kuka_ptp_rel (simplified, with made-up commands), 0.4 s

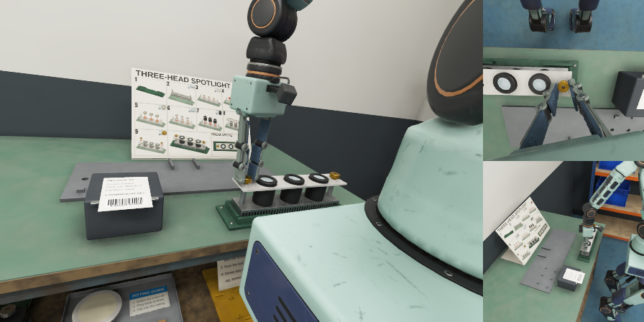R joints 37 21 46 134 -28 34 -166, 363 23 111, 0 -1 -100, -28 96 0, 25. Torso joints 362. Base. Camera -36 254 291, 83 -45 -33, -42 -89 15

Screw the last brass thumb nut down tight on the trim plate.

PTP_REL {A1 1.85, A2 0.60, A3 2.11, A4 0.00, A5 -1.44, A6 0.42, A7 0.50}
GRIP(12.5)
